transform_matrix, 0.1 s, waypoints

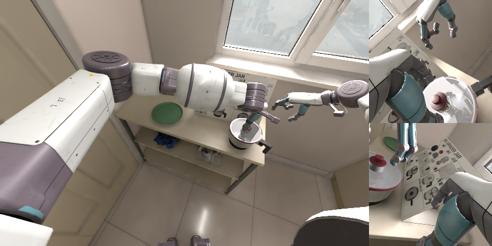R 598 -571 979, 13 11 -99, 71 68 17, 50, tips 21 10 153, 21 106 154, 9 55 93. L 537 -360 999, 3 -2 -100, -67 74 -4, 74, tips 21 -11 153, 34 -105 154, 9 -105 154. Base. Camera 130 -6 1523, 63 -5 -78, -7 -100 0
right matrix: -0.691 0.711 0.130 0.598 0.723 0.682 0.112 -0.571 -0.009 0.171 -0.985 0.979; gripper: 0.050; thumb: 0.021 0.010 0.153; index: 0.021 0.106 0.154; middle: 0.009 0.055 0.093
left matrix: -0.739 -0.672 0.034 0.537 -0.673 0.739 -0.022 -0.360 -0.011 -0.039 -0.999 0.999; gripper: 0.074; thumb: 0.021 -0.011 0.153; index: 0.034 -0.105 0.154; middle: 0.009 -0.105 0.154
base: 0.000 0.000 0.000

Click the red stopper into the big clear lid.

right matrix: -0.695 0.707 0.129 0.597 0.719 0.686 0.115 -0.571 -0.007 0.173 -0.985 0.979; thumb: 0.021 0.011 0.153; index: 0.021 0.106 0.155
left matrix: -0.742 -0.669 0.034 0.569 -0.670 0.742 -0.021 -0.274 -0.011 -0.038 -0.999 1.043
